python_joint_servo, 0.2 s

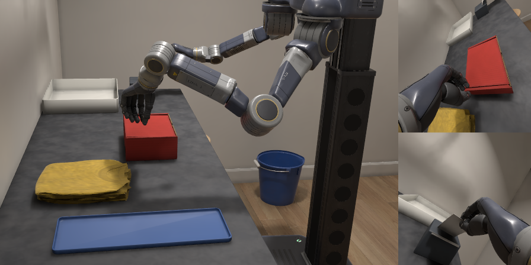R joints 101 77 -115 70 36 40 43, 489 -574 934, 80 4 -59, 59 2 80, 0, tips 15 43 124, 21 53 125, 4 53 125, -12 49 121, -28 51 109. L joints 38 56 -46 74 70 -87 -45, 570 195 918, 2 -4 -100, -49 87 -5, 8, tips 15 -35 124, 21 -58 125, 4 -58 125, -12 -59 122, -28 -61 109. Torso joints 542. Base. Camera 550 1546 1355, -10 -94 -33, -99 10 3
right.servo_j([1.757, 1.348, -2.007, 1.220, 0.627, 0.697, 0.745])
right.gripper.move(0.000)
right.move_thumb(0.015, 0.043, 0.124)
right.move_index(0.021, 0.053, 0.125)
right.move_middle(0.004, 0.053, 0.125)
right.move_ring(-0.012, 0.049, 0.121)
right.move_little(-0.028, 0.051, 0.109)
left.servo_j([0.671, 0.983, -0.795, 1.294, 1.226, -1.512, -0.779])
left.gripper.move(0.008)
left.move_thumb(0.015, -0.035, 0.124)
left.move_index(0.021, -0.058, 0.125)
left.move_middle(0.004, -0.058, 0.125)
left.move_ring(-0.012, -0.059, 0.122)
left.move_little(-0.028, -0.061, 0.109)
torso.move(0.542)
base.move(0.000, 0.000, 0.000)

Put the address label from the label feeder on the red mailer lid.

right.servo_j([1.777, 1.379, -2.000, 1.255, 0.656, 0.702, 0.743])
right.move_thumb(0.017, 0.055, 0.118)
right.move_index(0.020, 0.045, 0.122)
right.move_middle(0.004, 0.050, 0.123)
right.move_ring(-0.012, 0.048, 0.121)
right.move_little(-0.028, 0.052, 0.109)
left.servo_j([0.670, 0.986, -0.794, 1.293, 1.227, -1.513, -0.778])
left.move_middle(0.004, -0.059, 0.125)
left.move_ring(-0.012, -0.060, 0.122)
torso.move(0.541)
base.move(0.000, 0.000, 0.001)
